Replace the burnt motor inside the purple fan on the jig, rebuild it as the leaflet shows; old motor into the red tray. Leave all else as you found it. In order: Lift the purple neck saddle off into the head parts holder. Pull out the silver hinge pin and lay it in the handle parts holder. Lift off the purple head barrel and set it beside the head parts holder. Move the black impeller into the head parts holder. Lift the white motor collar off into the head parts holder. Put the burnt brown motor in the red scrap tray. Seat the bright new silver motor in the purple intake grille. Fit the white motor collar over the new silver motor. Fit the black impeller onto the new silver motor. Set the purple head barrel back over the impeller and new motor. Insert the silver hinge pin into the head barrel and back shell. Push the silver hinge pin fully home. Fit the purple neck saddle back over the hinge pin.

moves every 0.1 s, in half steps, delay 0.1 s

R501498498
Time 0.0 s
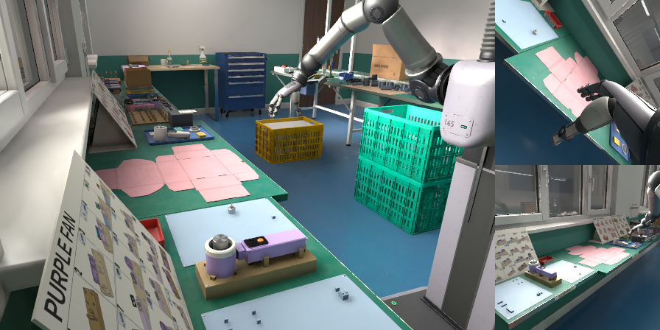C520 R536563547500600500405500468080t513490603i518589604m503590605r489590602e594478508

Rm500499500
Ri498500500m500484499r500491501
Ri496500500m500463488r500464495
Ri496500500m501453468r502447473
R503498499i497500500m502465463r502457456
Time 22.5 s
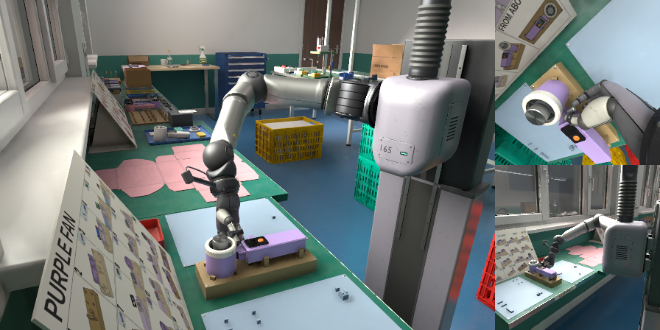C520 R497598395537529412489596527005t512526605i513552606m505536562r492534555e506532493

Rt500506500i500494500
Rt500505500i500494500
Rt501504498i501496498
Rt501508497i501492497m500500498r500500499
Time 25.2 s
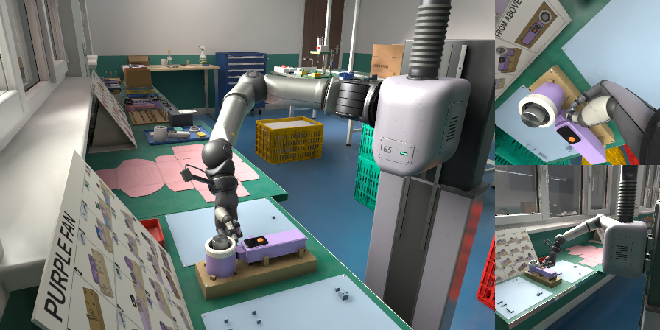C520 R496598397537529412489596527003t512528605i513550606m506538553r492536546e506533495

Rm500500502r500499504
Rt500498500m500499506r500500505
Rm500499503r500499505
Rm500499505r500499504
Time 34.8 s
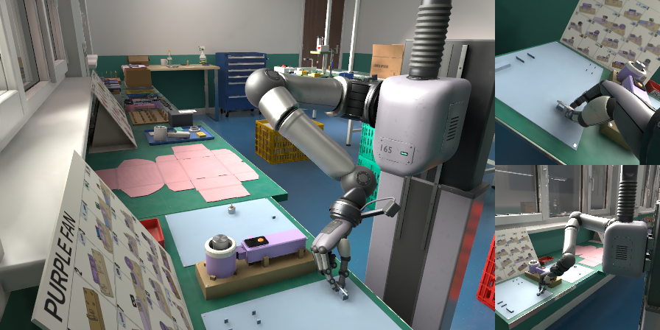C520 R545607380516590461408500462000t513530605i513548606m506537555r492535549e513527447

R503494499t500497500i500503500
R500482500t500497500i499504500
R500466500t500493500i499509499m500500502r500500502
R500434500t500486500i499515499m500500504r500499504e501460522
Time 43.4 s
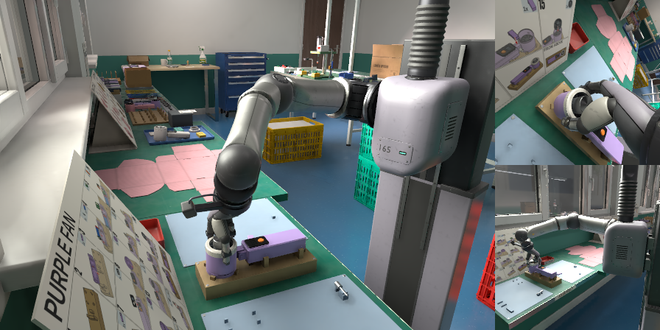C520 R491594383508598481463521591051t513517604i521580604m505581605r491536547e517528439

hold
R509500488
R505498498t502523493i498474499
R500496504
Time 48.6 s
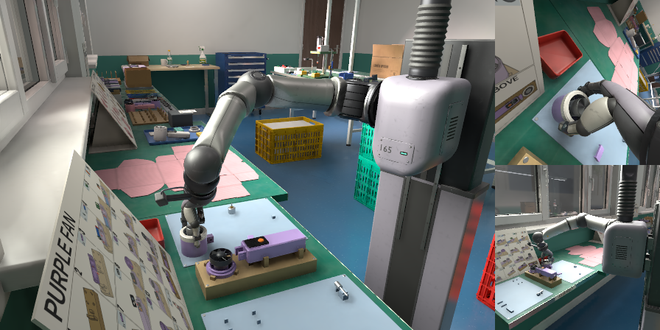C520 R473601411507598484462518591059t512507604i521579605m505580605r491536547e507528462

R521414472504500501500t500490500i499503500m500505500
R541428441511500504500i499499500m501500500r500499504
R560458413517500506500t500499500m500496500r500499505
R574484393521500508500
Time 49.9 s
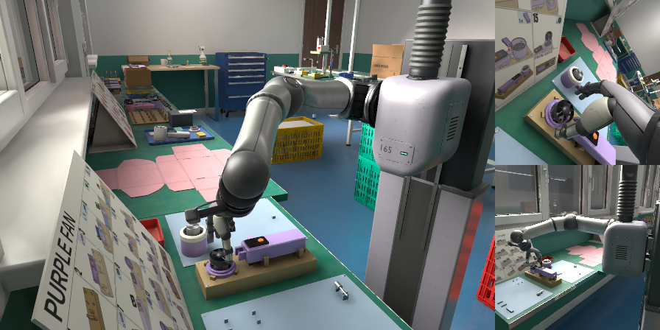C520 R491591385501600500462500592070t512498604i520580605m505581606r492534556e521529433

R502498501
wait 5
R501498503
hold
hold
hold
R502510501t500504500i500495500m500496500
R502520501t500505500i500494500
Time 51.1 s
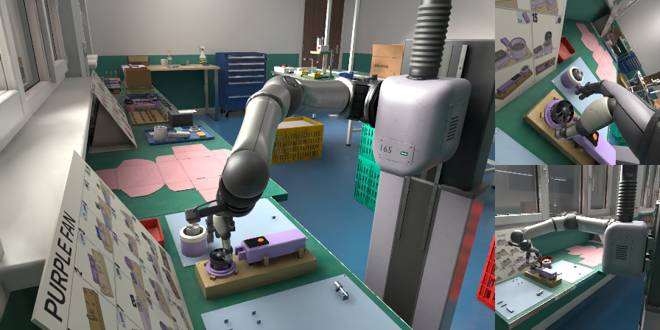C520 R490591385500600500462500592070t512498604i520580605m505581606r492534556e521529433

R501528503t500505500i500494500m500496500
R501526503t500505500i500494500m500495500
R501518503t500505500i500494500m500495500
Rt500505500i500495500m500495500
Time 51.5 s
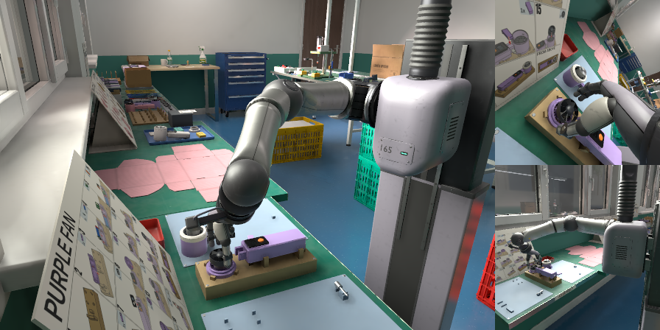C520 R490595386501600500462500592056t512504605i520572605m505575606r492534556e521532433

Rt500504500i500495500m500495500
Rt500504500i500495500m500495500
Rt500504500i500495500m500495500
Rt500504500i500495500m500495500
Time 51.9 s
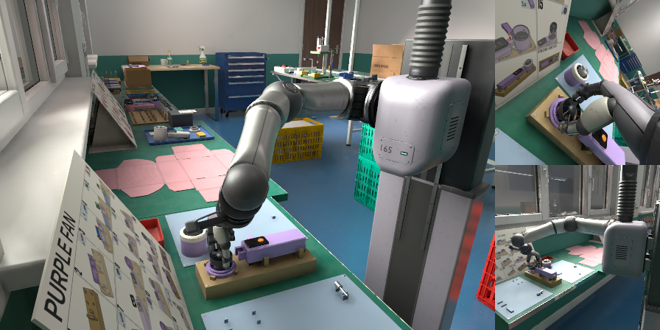C520 R490596386501600500462500592045t512509605i520566605m505568606r492534556e521532433

Rt500504500i500495500m500494500
Rt500499500i499500500m501494500
Ri500501500m501494500
Rt500503500i500498500m500499499
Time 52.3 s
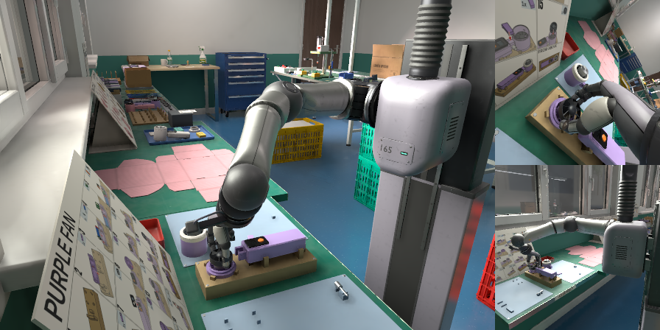C520 R490596386501600500462500592040t512510605i520563605m505562606r492534556e521532433

Rt501511499i500495499m500497498r500500498
Rt501512499
R503496499t501510499r500500497
R503488499t501510499i499495499m500496499
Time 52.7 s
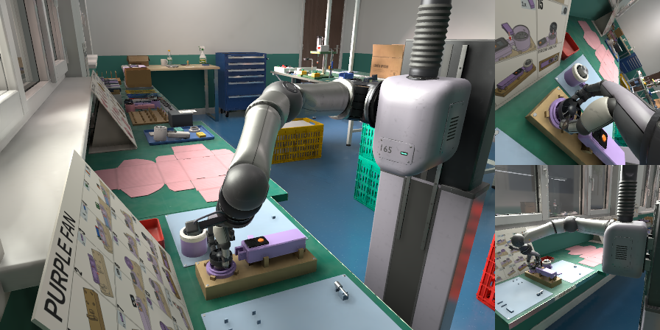C520 R490596386501600500462500592038t513511605i520562605m506562605r492534554e521532433

R503476503t501511499m499495499r500500498
R503462516t501512499r500500498
R503456537i500494499r500500498e478452537
R505468572t500512498m500494499r500500498e464440570
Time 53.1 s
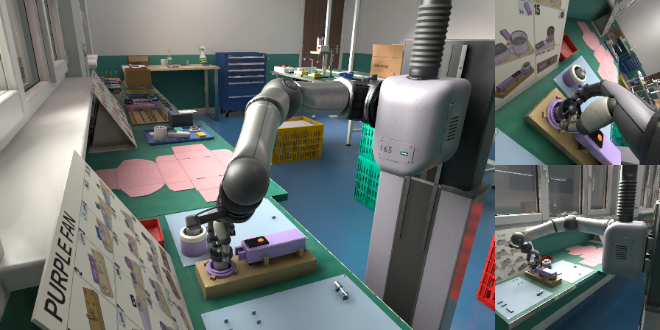C520 R490592387500600500462500592038t513512605i520562605m505562605r492534551e519528436

R510484604t500513498r500500498
R513498626t500514498i499493499m500493498r500500498
R514512624t501515498i499492499m500492498r500501498
R511546602
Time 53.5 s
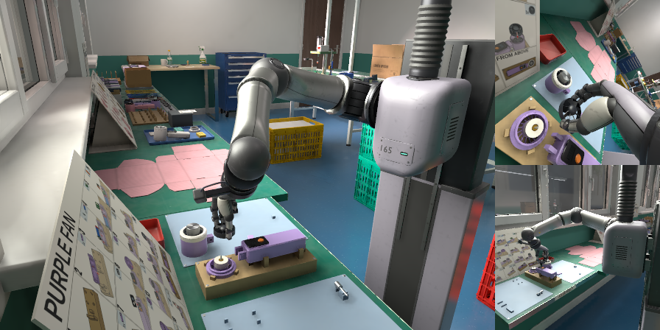C520 R492589404500600500462500592037t512512605i520562605m505562605r492534549e512519454

R508576571
R505588538m500493498r499501499
R503582516502500501500
R503562503
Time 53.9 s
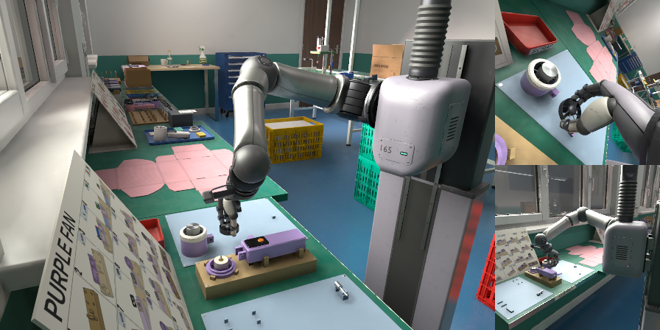C520 R493601416500600500462500592037t512512605i520562605m505562605r492535547e509523459

R502540501
R503518499
hold
R503500499
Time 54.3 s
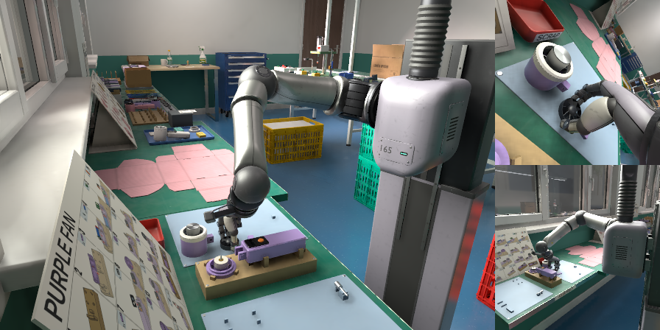C520 R493608416500600500462500592037t512512605i520562605m505562605r491535547e508526457

hold
hold
Rt501510499i499495499m500495499
R502496501t500502500i500499500m500499500
Rt500499500i500501500m500501500
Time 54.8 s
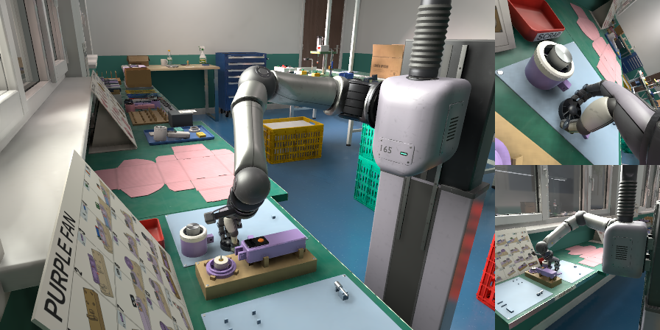C520 R493608416500600500462500592037t512512605i520562605m505562605r491535547e508526457

R502492501t500498500i500503500m500503500
R503486499t500497500i500504500m500504500
R503476499t500495500i500507500m500506500r500500501
R503450499t500497500i500506500m500506500r500499504
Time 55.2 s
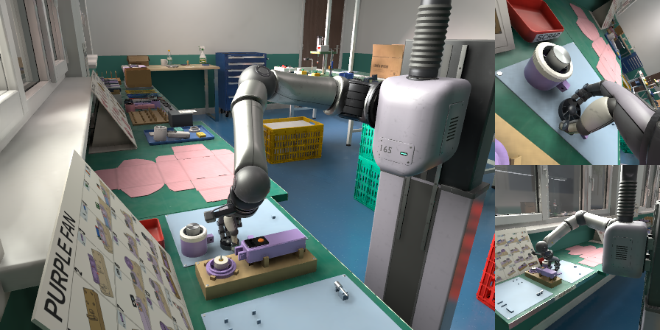C520 R493607416500600500462500592044t512509605i520566605m505566606r491535547e509525458

R502426494r501498505
R498412470t501501500r501498505
R498418442r500500504
R495444409r500500503
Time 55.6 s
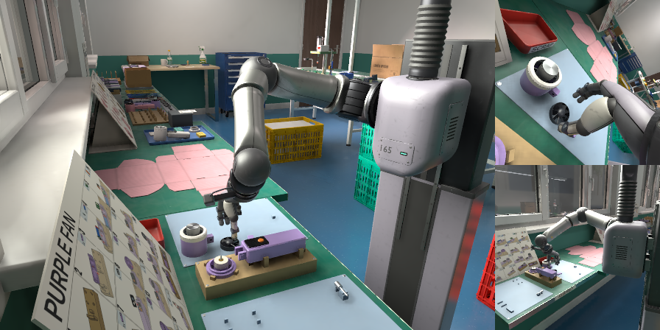C520 R492595413500600500462500592051t512507605i520570605m505571606r492533553e510519457

R494470391
R494490383
R495498387r500500501
R498510414
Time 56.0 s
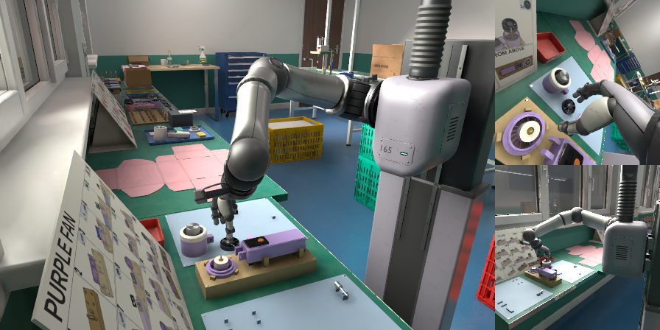C520 R491590395500600501462499592050t513507605i520571605m505571606r492533555e517524440

R499520444
R501520475
hold
hold
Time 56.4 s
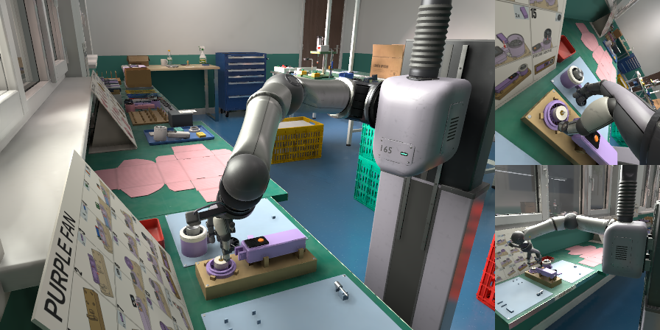C520 R490593386500600501462500592050t513507605i520571605m505571606r492534556e522529433

hold
hold
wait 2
R503504499t500508500i500492500m500491500
R503512497t500511500i500488500m500488500
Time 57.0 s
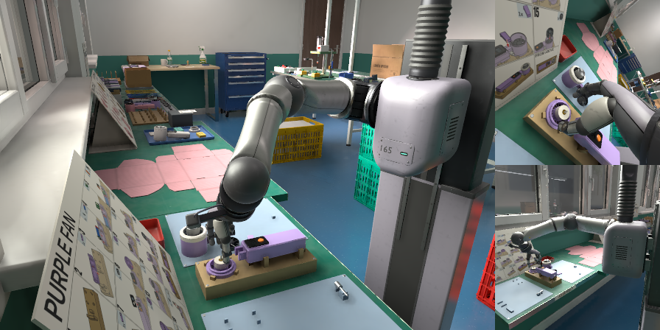C520 R490593386500600500462500592047t513509605i520569605m505569606r492534556e522529433

R503518497t500511500m500489500
R501518498t500504500
R501514498t500504500
R503514499t500503499i499497500m500497499
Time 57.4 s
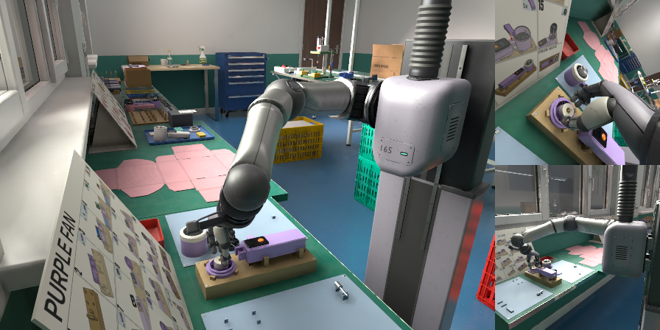C520 R490596385500600500462500592027t513518605i520559605m505558606r492534556e522531432

R503512499t500502500i500499500m500500499
R502512501
R502510501i500501500m500501500
R502508501
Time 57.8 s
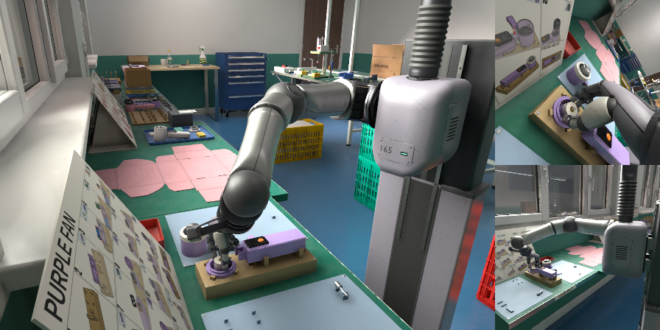C520 R490598385500600500462500592025t513520605i520558605m505558605r492534556e522533431

R502506501
hold
Rt499500500
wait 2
R502506501t500505500i500495500m500496500
hold
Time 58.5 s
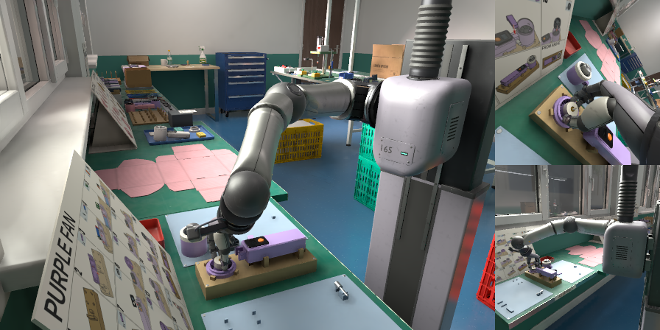C520 R490599385500600500462500592025t513521605i520558605m505558605r492534556e522533431

Rt500506500i500497500m500501500
Rt500507500i500500499
Rt500508499m500501500
Rt500504499i500497499
Rt501512496i499492498m500495498r500500499
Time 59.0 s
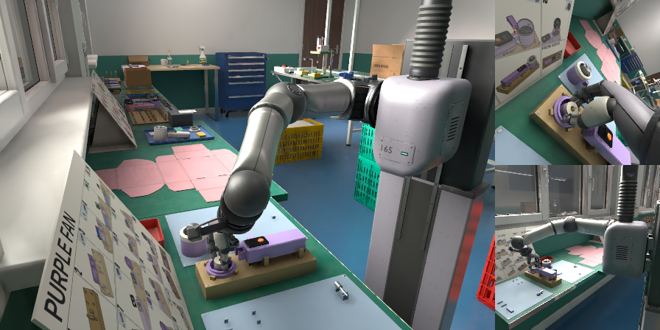C520 R491598385500600499462500592023t513522605i521557605m505559605r492534556e522533431

Rt502521493i498487497m500490497r500500497
Rt503527489i498485495m499487495
Rt502524491i498487496m499490496
Rt502526490i498486496m500489496r500500498
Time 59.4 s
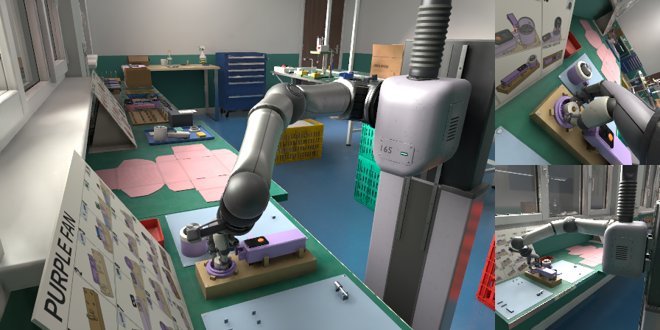C520 R490599385500600500462500592018t513525604i521555605m505557604r492534553e523533431

Ri497487496m500489496r500500498
Rr500500498
Rr500500498
hold
Rr500500498
hold
R505506498
R507508494r500501499
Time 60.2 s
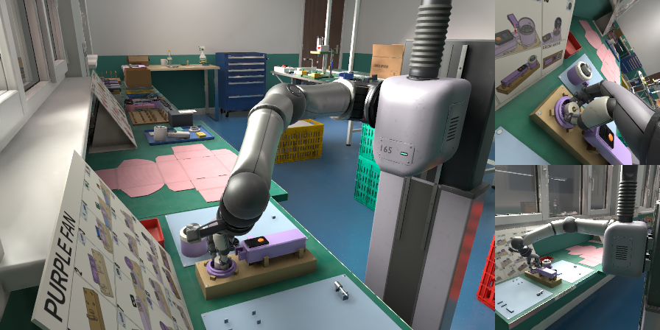C520 R490599385500600500462500592018t513525604i520555605m504557604r492534549e523533431

R508510490
R509510488
R509510486499500497500
R509508486t503522491i498485495m500486495r500501499
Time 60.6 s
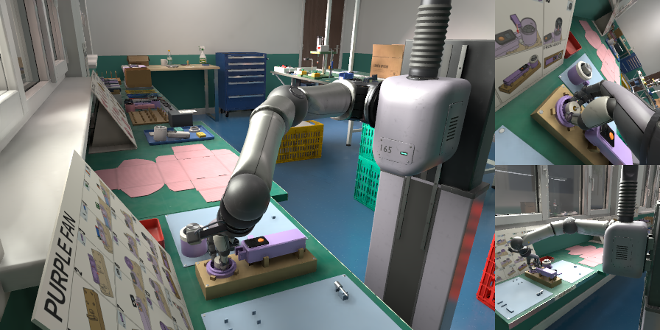C520 R490599384499600500462499593018t512527604i520556605m504559605r492535548e524534430

R510504489495500496500
R510498491493500495500
R510494491491500497500t503520492i496484495m500483494r500501500
R510492491491500497500
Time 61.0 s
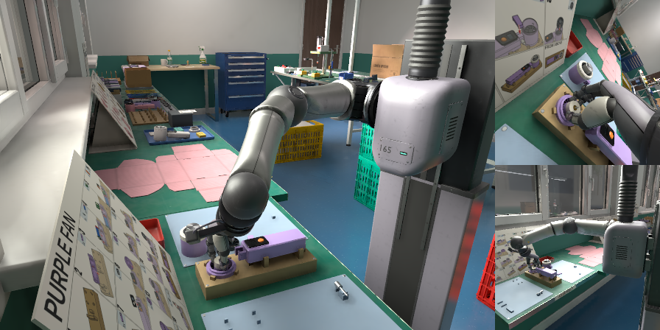C520 R490599384501600498462502593017t512528604i521556605m504560605r492536547e523533430

hold
hold
hold
R509498493
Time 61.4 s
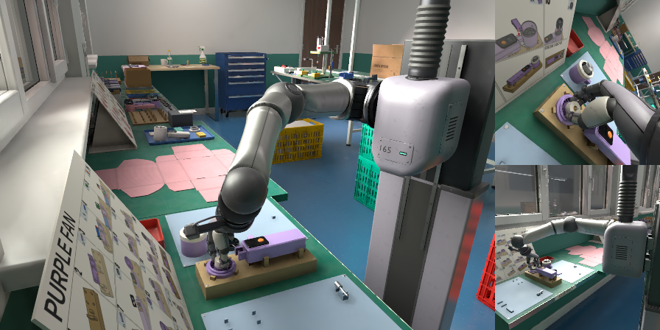C520 R490598383502600496462505593017t512528604i520556606m504560605r492536547e522532431

hold
hold
R506498500500498500500t503517494i498486496m501486495
R504496506502498501500t503515495i498487496m501487496
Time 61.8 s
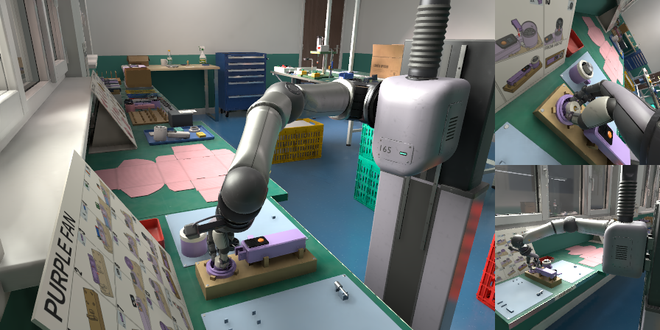C520 R491598384502600496462505592017t512528604i521556606m504560605r492536547e522532432

R504490508506500502500t502513496i498488497m501488496
R502480507508500503500i497488496m500487495
R502468505m500489496
R501458509504500501500t501510497i498493498m500492497
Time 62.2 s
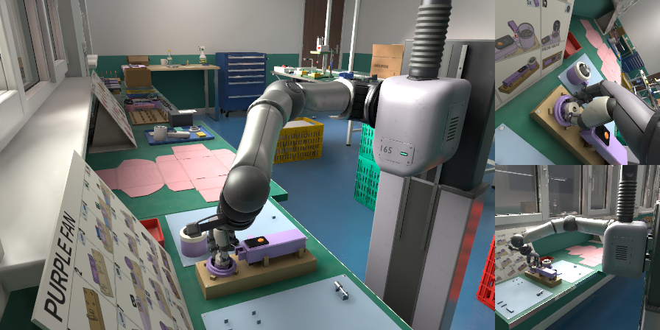C520 R491595385500600499462501592018t513525605i520554605m505557605r492536547e522531432

R497460537i499494498m501494498
R494466573
R491478605
R491488622t501513496
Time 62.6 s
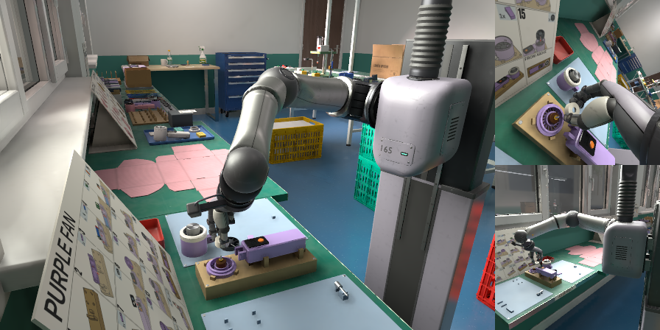C520 R489590397500600500462500592019t513524605i520554605m505557604r492536547e516523442

R491494629t502515496m500493498
R493498629t502516495i498493498m500492497
R493504629
R492514625
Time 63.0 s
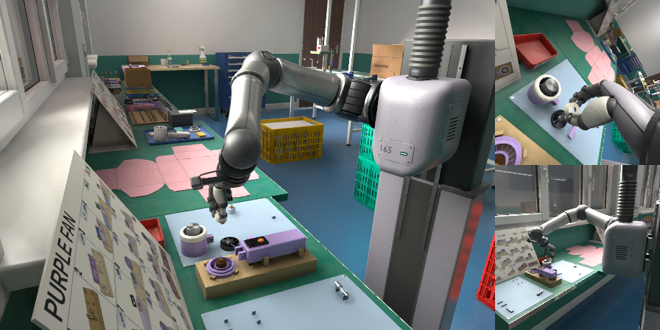C520 R487589417500600499462501592018t513524605i520554605m505557605r492536547e509517463

R494546598
R497576565
R500582534t501513496i499493498m500493498
R501568513t501511497i499494498m500494498
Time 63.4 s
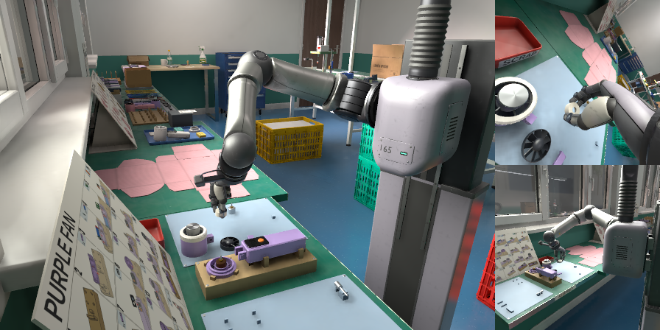C520 R486600430500600500462501592018t513524605i520554605m505557605r492536547e507520473

R503540503502500501500
R502518501
R502504501
hold
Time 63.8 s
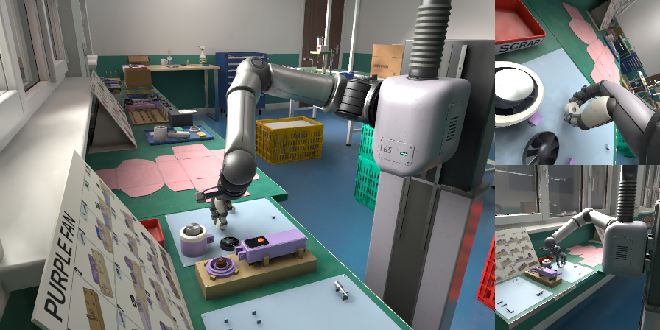C520 R486605431500600500462500592019t513524605i520554605m505557605r492536547e506522471

hold
R500502500497500497500
R500506500496500492500
R500510500493500489500
R500510500493500489500
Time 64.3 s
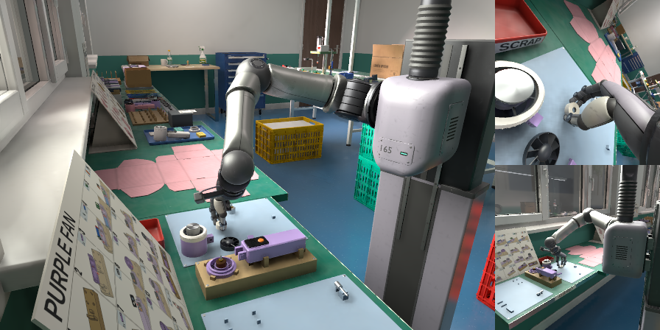C520 R486606431504600498462503592019t513524605i520554605m505557605r492536547e506523472

R502510501
R502510501
R503508499
hold
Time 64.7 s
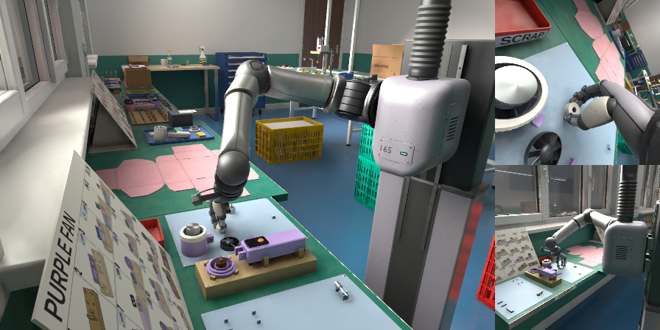C520 R486608431507600496462506592019t513524605i520554605m505557605r492536547e506524473

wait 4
R503500499
hold
hold
Rt501506499i499497500m500497499
R503498499t500499500i500499500m500499500
Rt500499500i500502500m500502500
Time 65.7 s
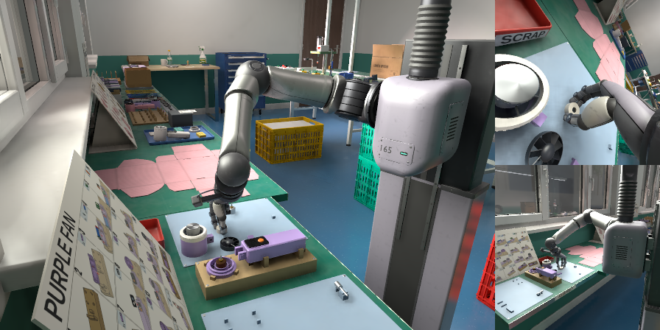C520 R486608431507600496462506592020t513523605i520554605m505558605r492536547e506524473

R503494499t500498500i500503500m500503500
R501484498t500497500i500505500m500504500
R501466498t500493500i500506500m500506500r500499502
R501436496t500494499i500505500m500503500r500498505
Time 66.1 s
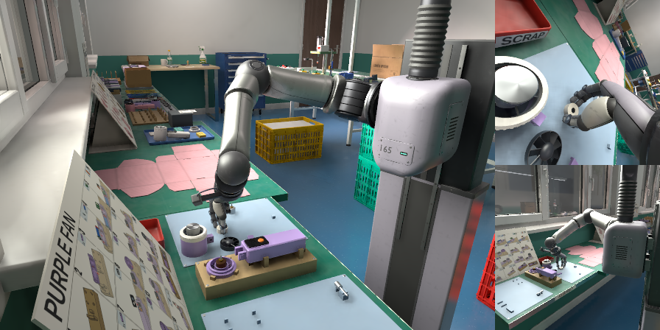C520 R486605431507600496462506592031t513518605i520560605m505563605r492536548e506523473

R503412486m500501500r500498506e508468514
R508412456502500501500t500499500m500499500
R510428421503500503500i500501500r500500503
R513456390502500505500r500500502
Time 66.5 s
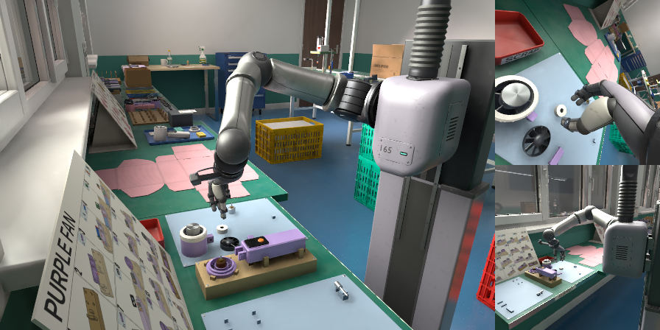C520 R487592425506600497462505592034t512515604i520562605m505563605r492534554e508518471

R514480375502500505500
R516494370502500505500
R516498370504500506500r500500501
R516500370502500507500
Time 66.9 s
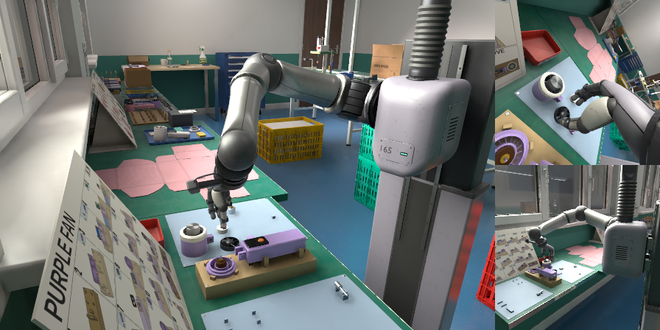C520 R489590403503600499462502592034t512516605i520562605m505563605r492534555e513520450

R515504378502500507500
R513516409
R508526445
R504524478
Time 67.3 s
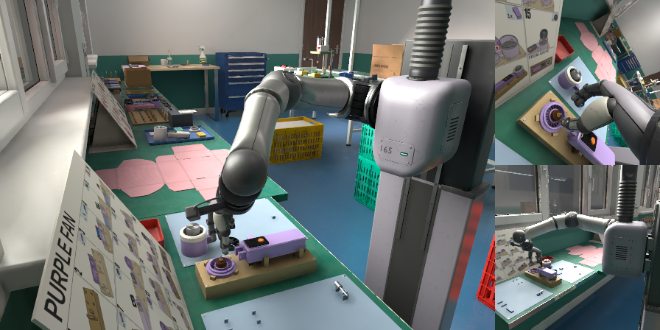C520 R491592386501600500462500593034t512516605i520562605m505563605r492534556e522529433

hold
hold
hold
hold
hold
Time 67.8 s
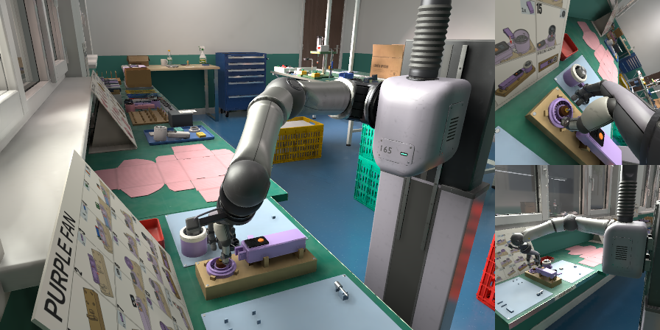C520 R491594385500600500462500592034t512516605i520562605m505563605r492534556e522530432

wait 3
R500496500
hold
hold
R502498501
hold
hold
R504510501t500506500i499496500m500496500
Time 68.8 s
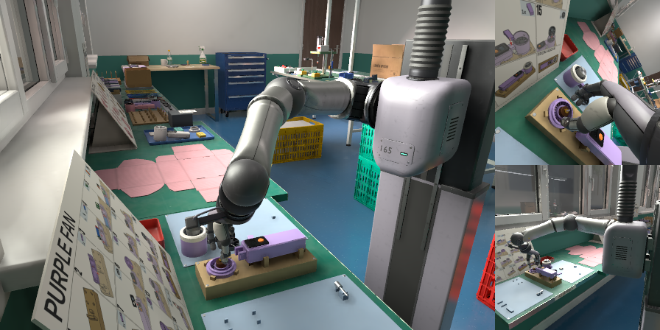C520 R490594385500600500462500592034t512516605i520562605m505563605r492534556e522530432

R504522501
R503530503i500496500m500496500
R501528503t500505499i500496500m500496500
R502518501t500505500i500496500m500496500
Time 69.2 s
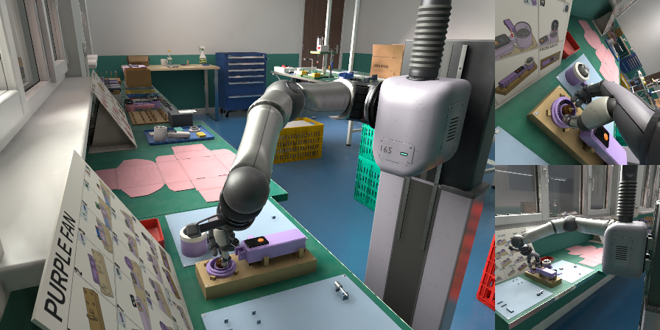C520 R491598385500600500462500593023t513522605i520558605m505558605r492534556e522532432

R502508501i500496500m500496500
Rt500503500i500496500m500496500
Rt500505500i500496500m500496501
Rt500500499i500495500m500501501
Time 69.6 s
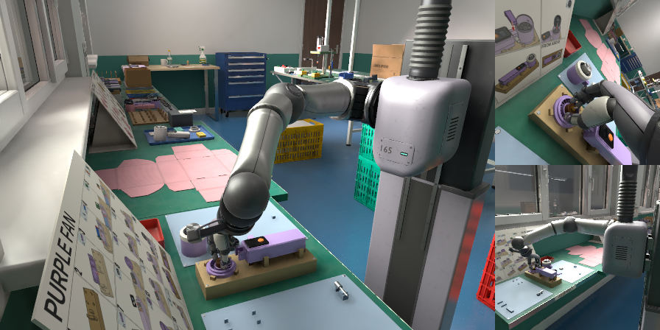C520 R491599386500600500462500592016t512525605i520553605m505554605r492534556e522533431

Rt501504499i500499500m500500499
Rt501510497i499497499m500497498r500500498
Rt502515496i499495498m500494498
R502494501t501512497m500496499r500500497
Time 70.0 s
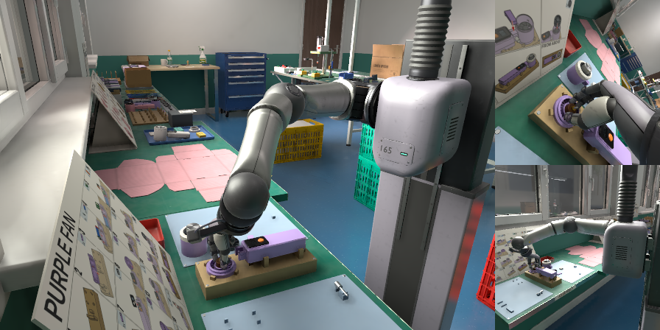C520 R491599385500600500462500592013t512527604i520553606m505553604r492534554e522533431

R502482501t502512497i499493498m500495499
R499460504t502512496m500495498r500500498
R495436509500498500500r500500498
R487432519500488500500r500500498
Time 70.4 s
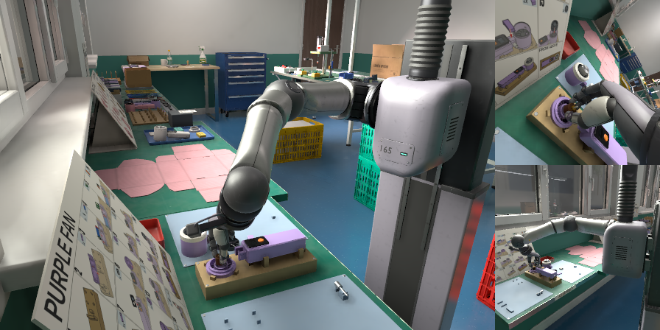C520 R490594386500600500462500592013t513527604i520553606m505553605r492534552e522529433

R478450530500474500500t501512496r500500498
R469472542500462500500r500500498
R462488550500454500500
R459494553500452500500t501513496i498492497r500501498
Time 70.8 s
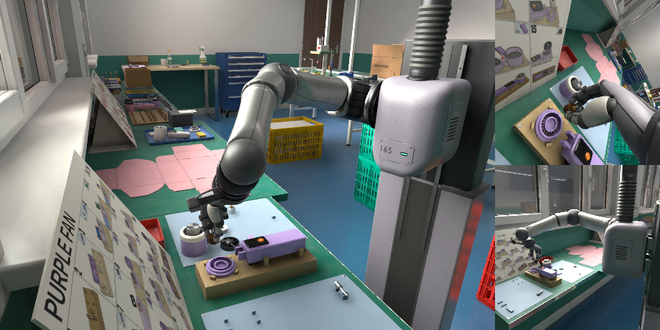C520 R485588392500600500445500583013t513527604i520553606m505553605r492534549e517521442

R458498557500452500500
R458498557500454500500
R458498557500454500500
R459498553500452500500r500501499
